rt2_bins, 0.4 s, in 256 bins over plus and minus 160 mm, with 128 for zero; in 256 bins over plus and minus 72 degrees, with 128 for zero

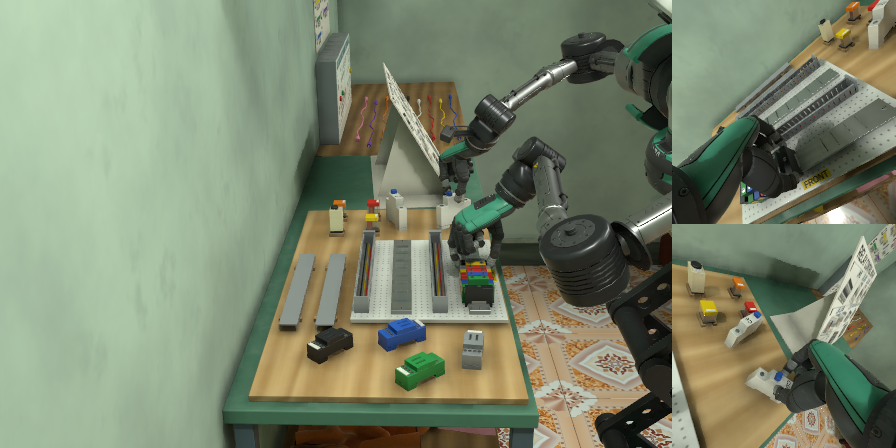R 433 -336 80, 0 0 -100, 56 -83 0, 3, tips 15 35 124, 15 62 125, 7 44 68, -10 40 60, -21 39 55. L 415 -42 62, 1 0 -100, -100 0 -1, 26, tips 15 -19 124, 15 -73 125, 6 -45 62, -10 -43 56, -22 -42 51. Base. Camera 529 1253 664, 9 -92 -38, -100 -8 -5

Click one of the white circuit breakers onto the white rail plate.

0 128 128 128 128 128 128 255 128 128 128 128 128 128 128 128 125 128 129 127 127 129 125 128 128 125 128 128 129 227 128 128 128 128 128 128 128 128 128 128 128 128 128 128 128 128 128 128
